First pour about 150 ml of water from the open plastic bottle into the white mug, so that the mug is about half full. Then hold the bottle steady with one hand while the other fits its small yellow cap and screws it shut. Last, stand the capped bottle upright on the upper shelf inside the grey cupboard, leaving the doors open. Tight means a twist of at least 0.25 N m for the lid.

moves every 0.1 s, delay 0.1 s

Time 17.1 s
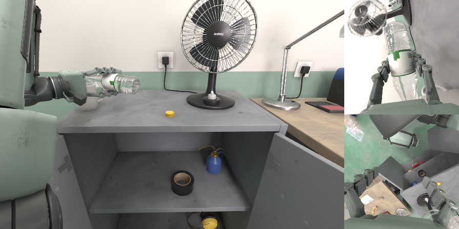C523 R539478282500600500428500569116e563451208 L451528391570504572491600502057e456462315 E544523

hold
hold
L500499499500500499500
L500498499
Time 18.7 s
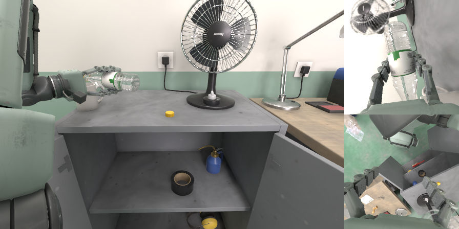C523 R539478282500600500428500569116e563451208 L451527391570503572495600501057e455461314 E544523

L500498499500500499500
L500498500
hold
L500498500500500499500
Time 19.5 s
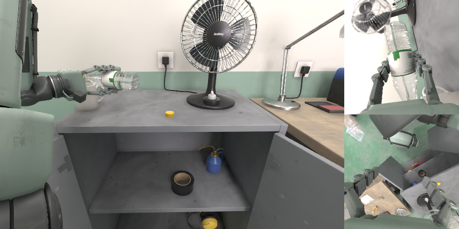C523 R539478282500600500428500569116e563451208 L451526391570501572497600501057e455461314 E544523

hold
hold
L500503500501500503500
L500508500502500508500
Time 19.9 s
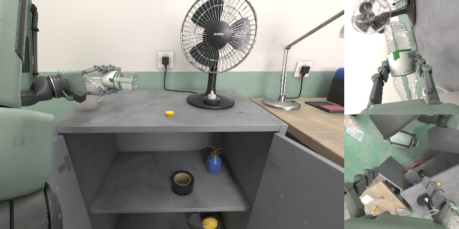C523 R539478282500600500428500569116e563451208 L451526391570502572496600501057e455461314 E544523

L500513500503500512500
L499516500504500514500
L498515500504500515500
L497513501504500515500
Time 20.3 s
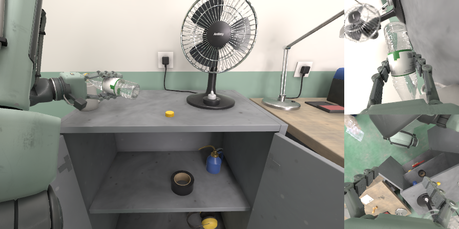C523 R539478282500600500428500569116e563451208 L450532391568511572478597506057e458463317 E544523

L497508501504500513500
L497505501503500510500
L498502500502500506500
hold
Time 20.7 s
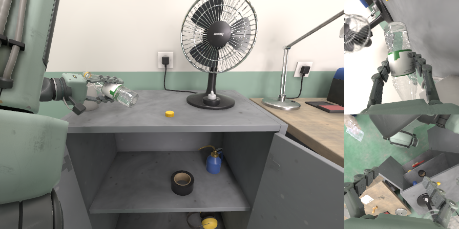C523 R539478282500600500428500569116e563451208 L449536391566520573460591511057e463464319 E544523

hold
hold
R503505505504497499500e510503498 L498497500501500504500
R506512511509493498500e521506496 L496495501503500509500
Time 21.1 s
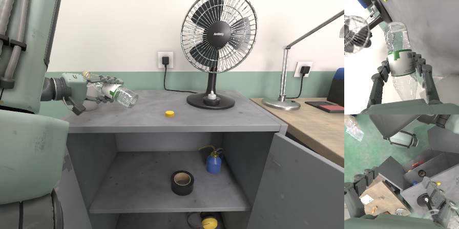C523 R539478283500600501428500569116e563451208 L449536391566520573459590512057e463464319 E544523

R509518517514489497500e532509493 L499493501504500514500
R511522522518486496500e540514493 L504492500506501516500
R512524524520485495500e542517491 L512492499509507514500
R512525525521484495500e537517487 L520493497510513510500
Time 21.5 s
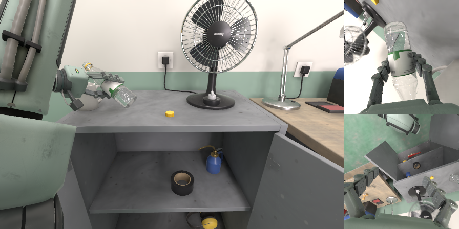C523 R543486291504597523416490554116e576455206 L449533391562528574441578520057e471463317 E544523

R511524526521484496500e533516484 L525494496511516508500
R512524525521484496500e531517484 L529493495511517508500
R513525525521484495500e530519485 L532493495511517509500
R512525525521484495500 L532493495511516509500
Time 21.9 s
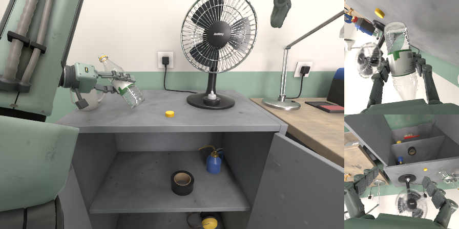C523 R548497302501585553405484527116e591462200 L461530390575526561439564546057e474463317 E544523

R512524524521484496500 L532493495511516508500
R512525524521484496500 L532494494510516508500
R512525524520484495500 L532495493510516508500
R512525524520485495500e524527497 L533496493511516508500e509497492
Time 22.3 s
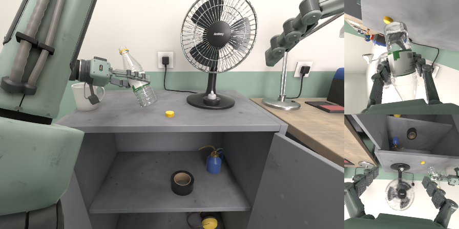C523 R553508313490564576401487498116e604473196 L475528387584528546446547570057e480464316 E544523

R511523523520485496500e522527498 L540497490511517508500e508493486
R510522521518486496500 L547498486511516508500e517494484
R508518515514490497500 L550500485510516509500e527499484
R506512510509493498500 L550502484510516509500e530502485
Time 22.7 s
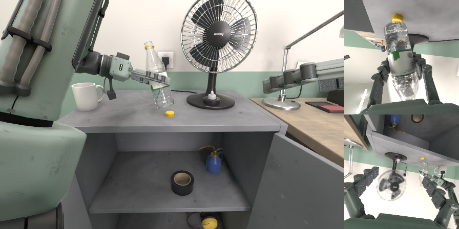C523 R557517323475543587403497474116e614485196 L494527383590533529461527588056e486462311 E544523

R503506505504497499500 L549501484511516508500
L548501484511516508500
L544502485510516508500
L538504487509514507500
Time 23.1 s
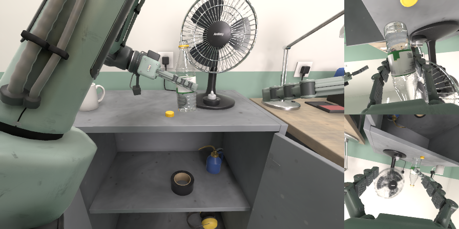C523 R558520325472538588405500470116e617489197 L516528376590542513482508598056e499463304 E544523

R501500500500500500500 L526508489506509504500
L516512491503504502500
L507512493
R500500500 L501510496
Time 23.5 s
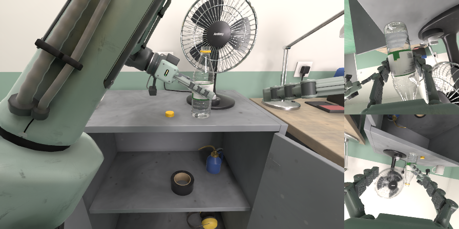C523 R558520325472538588405500470116e617489197 L527532371588547506493500600056e508466300 E544523

L499508498
L499506499
L500503500
hold
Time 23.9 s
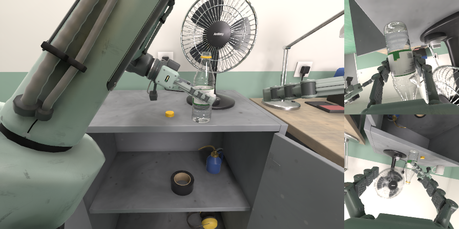C523 R558520325472538588405500470116e617489197 L527535371588546506493500600056e509467301 E544523

hold
hold
L500502500500500501537
hold
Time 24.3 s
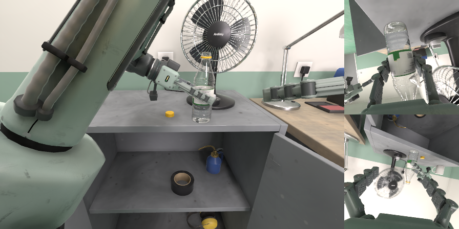C523 R558520325472538588405500470116e617489197 L527535371588547506493500600056e509467301 E544523

hold
hold
hold
hold
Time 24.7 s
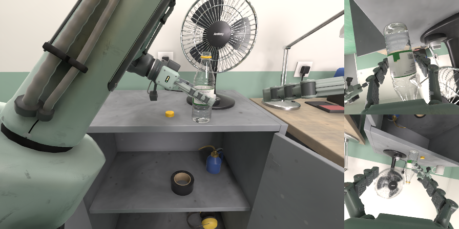C523 R558520325472538588405500470116e617489197 L527536371588547506493500600086e509467301 E544523

hold
hold
L496499500500500501500
L487496499500500504500
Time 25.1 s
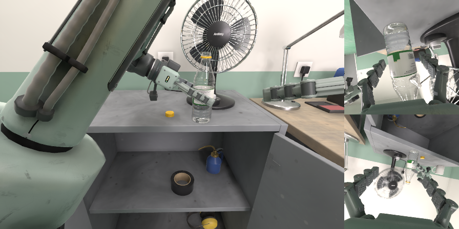C523 R558520325472538588405500470116e617489197 L526536371588547506493500600094e509467301 E544523

L476492499499500508500
L466488501499500512500
R497500503500500500484 L463487504499501516500
R491502510 L468489509499501522500
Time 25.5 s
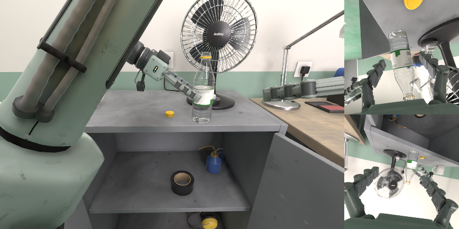C523 R558520325472538588405500470116e617489197 L515532371580559505493500600094e508466300 E544523

R483505519 L475493513499501526500
R475508527 L481497516498501528500
R469508532 L483502516498501528468e517515505
R466508535 L486508513499502528500e520518503
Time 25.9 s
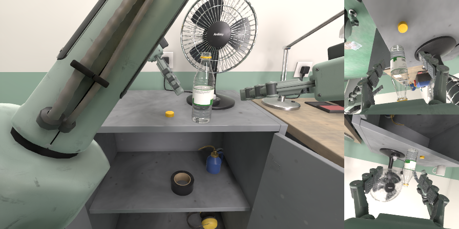C523 R549522334472538588405500470100e615489208 L504529377552586502495500600094e512469300 E544523

R467508534 L489513509500502527500e524522502
R468509533 L492518507500501526500e526525500
R472507529 L495518505499501523500
R479505521 L496514503499501517500
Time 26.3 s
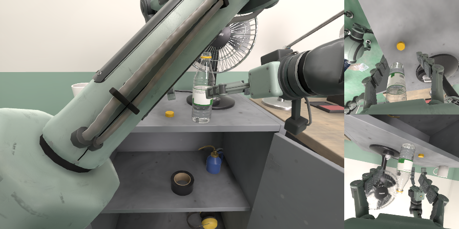C523 R535526349472538588405500470100e609492229 L499535380514599500497500600078e522478301 E544523

R487503513 L497509502500501511500
R494501506 L499504500500500505500
hold
hold
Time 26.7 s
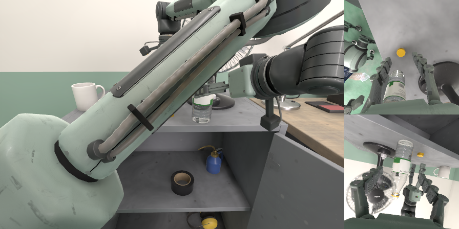C523 R530527354472538588405500470100e604494238 L498538381500600500498500600062e527485301 E544523

R497503508 L500509499
R494507517500500500486 L500519499500500500488
R492510524 L500523501
R491511526 L501520500
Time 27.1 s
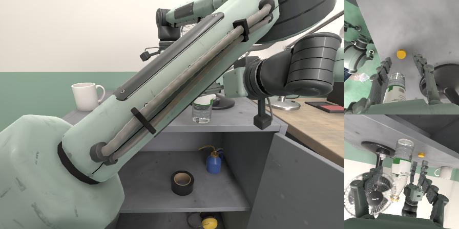C523 R528529359472538588405500470100e603495241 L498544381500600500498500600062e529486301 E544523

R490511526 L500517500
R491511525 L500515500
R494509522e487506516 L499509500
R496506516e489504512
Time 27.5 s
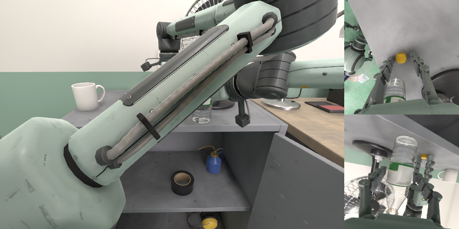C523 R524534370472538588405500470086e596499251 L498551381500600500498500600050e530489302 E544523

R497503508e494502506
hold
hold
R500500500500500500465 L500500500500500500471
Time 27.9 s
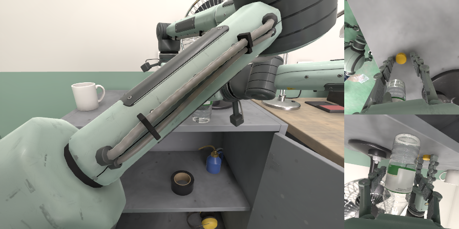C523 R523535373472538588405500470086e593499254 L498551381500600500498500600050e531489302 E544523

hold
hold
hold
hold
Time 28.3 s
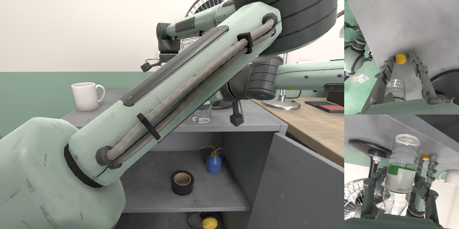C523 R523535373472538588405500470070e593499254 L498551381500600500498500600040e531489302 E544523

hold
hold
hold
hold
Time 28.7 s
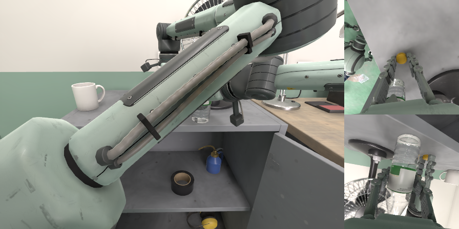C523 R523535373472538588405500470057e593499254 L498551381500600500498500600030e531489302 E544523

hold
L499488500e496492498
L499475500
L498462501
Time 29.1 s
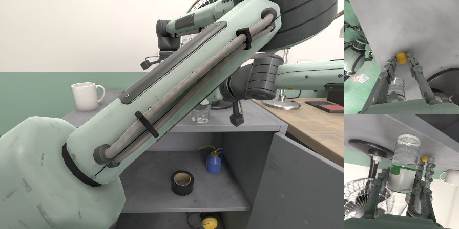C523 R523535373472538588405500470057e593500254 L498547381500600500498500600030e530488302 E544523

L499455501500498500500
L502450499500486500500
L506449498500474500500e490489500
L509450497500468500500e487485499
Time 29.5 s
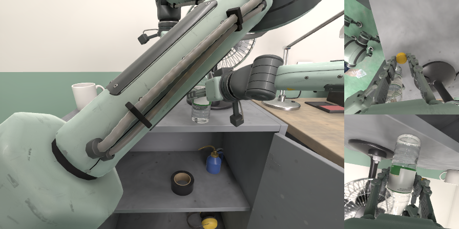C523 R523535373472538588405500470057e593500254 L499527381500600500484500599030e526483301 E544523

L510450497500466500500e481478497
L511450496500466499500e476474496
L512451495500466499500e473475497
L520456493500466499500e477479497
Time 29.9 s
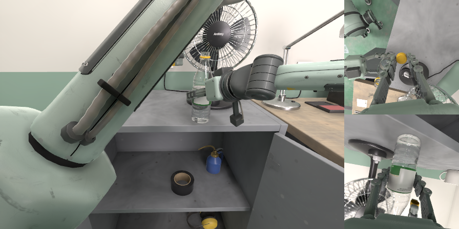C523 R523535373472538588405500470057e593500254 L503505379500600500438500578030e518474300 E544523

L529463490500467500500e486488498
L537477487500473500500e500498496
L541490486500480499500e507501492
L532501489500487499500e509502491
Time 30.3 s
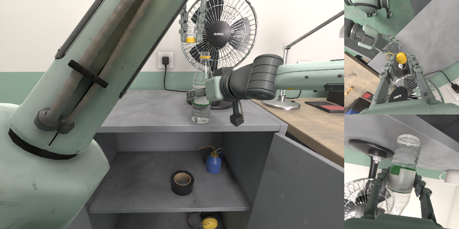C523 R523535373472538588405500470057e593500254 L516491374499600500410499544030e513469299 E544523

L519507493500493499500e508503492
R500500500500500500500 L508507497
L502503500500499500500
hold
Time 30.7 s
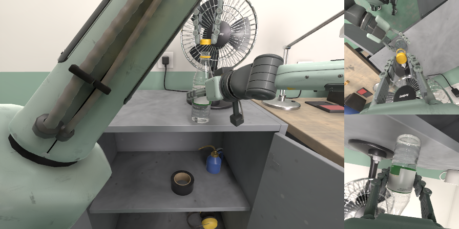C523 R523535373472538588405500470057e593500254 L524493372500600500406500535030e516470296 E544523

hold
R500500500500500500490 L500506499
L500511498
L501511498
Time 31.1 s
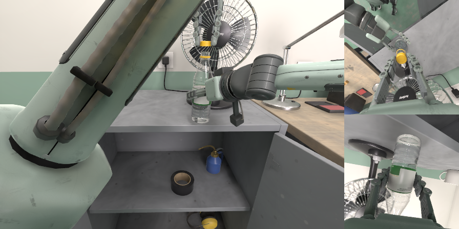C523 R523535373472538588405500470057e593500254 L524495371500600500406500535030e517470294 E544523

L500508500
L500506500
L500506500
L500507500
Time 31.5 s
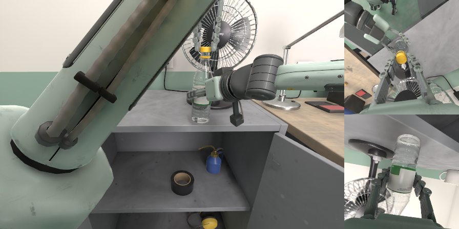C523 R523535373472537588405500470056e593500254 L524498371500600501406500535030e519471293 E544523

L500509501499502500500
L500509501499513500500e499498498
L500509501499526501500e492491495
L500508501500538501500e489489495
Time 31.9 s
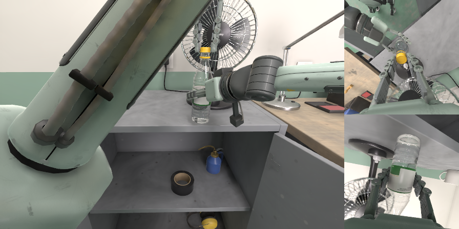C523 R523535373472537589405501470056e594500254 L524498371501600500412500547031e518470293 E544523

L499508501500546501500e490491496
L499507502500550501500e490492497
L500505501499551500500e490492499
L500505501499551500500
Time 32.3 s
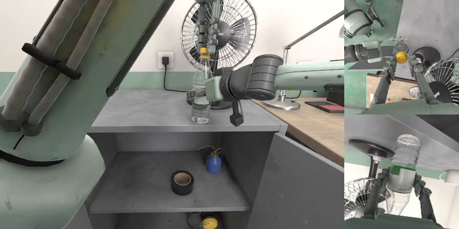C523 R523535374472537588405500470056e593500254 L524499371500600501462499592030e513466291 E544523

L499505501499551501500
L499505501500551501500
L499505502500550501500
L499505502500551500500
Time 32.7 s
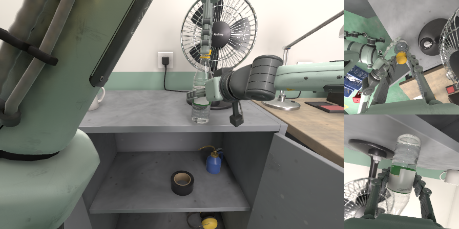C523 R523535374472537588405500470056e593500254 L524499371500600500536499593031e509463291 E544523

L500504502500551501500
L500505502500551501500e498499501
L500505502500551500500e502502500
L500505501500551500500e501501500
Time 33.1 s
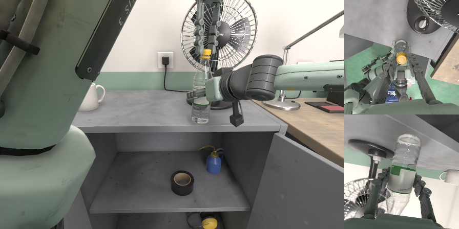C523 R523535374472538588405500470056e593500254 L524499371500600500591500543030e506461291 E544523

L500505502500551501500e502501499
L500505502500551501500e501500499
L500505502500550500500e501500499
L500505502500550499500e502501498
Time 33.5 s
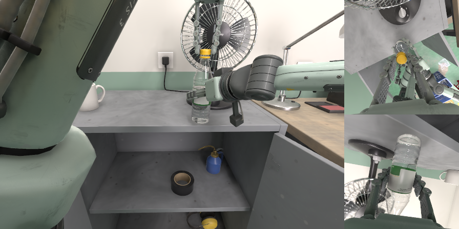C523 R523535374472538588405500470056e593500254 L524499371500600500592500460030e506461292 E544523

L501505502500551500500e500500499
L501505501500551500500e501500498
L501504501500551500500e500500498
L500504501500551500500e501500498
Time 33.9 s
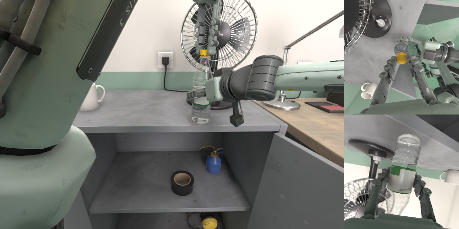C523 R523535374472537588405500470056e593500254 L524500371500600500547500412030e506461292 E544523

L500504501500551500500e504502498
L500504501500551500500e502501498
L501504501500550500500e501501499
L500504501500547500500e498499499
